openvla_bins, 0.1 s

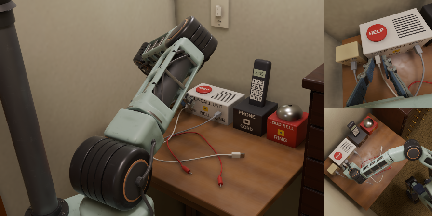R 85 -22 1439, 47 48 74, 74 25 -63, 26. Camera 707, -7 -89 -46

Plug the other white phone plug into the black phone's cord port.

125 125 112 127 134 129 48
